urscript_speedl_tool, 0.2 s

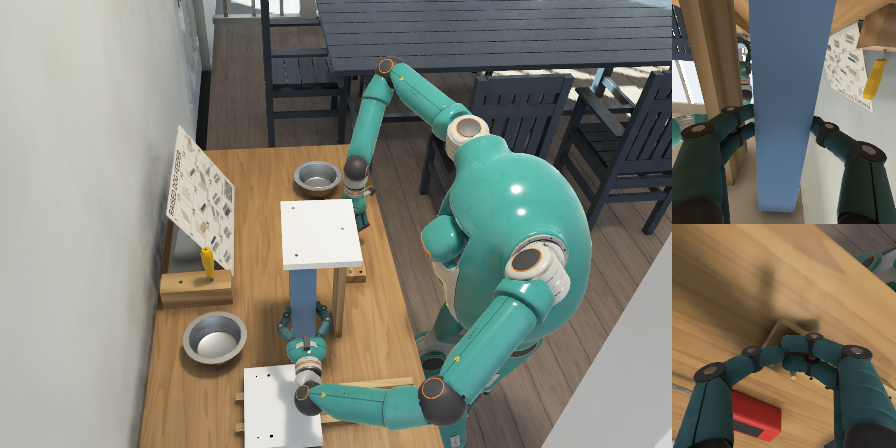R 95 1242 1311, 0 100 1, 65 0 -76, 0, tips 0 -9 129, 12 6 130, -12 5 129. L -40 1111 873, -11 -1 99, -99 2 -11, 53, tips 0 34 145, 12 -36 147, -12 -36 146. Base. Camera 1283, 2 68 73, 100 -4 0

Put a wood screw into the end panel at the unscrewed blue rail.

speedl(in_tool([0.001, 0.000, 0.013, 0.00, 0.00, 0.00]), a=5) # right
rq_move(254) # right
set_thumb([0.000, 0.000, 0.000]) # right
set_index([0.000, 0.000, 0.000]) # right
set_middle([0.000, 0.000, 0.000]) # right
speedl(in_tool([0.000, 0.000, 0.000, 0.00, 0.00, 0.00]), a=5) # left
rq_move(178) # left
set_thumb([0.000, 0.000, 0.000]) # left
set_index([0.000, 0.000, 0.000]) # left
set_middle([0.000, 0.000, 0.000]) # left
set_base([0.000, 0.000, 0.00])
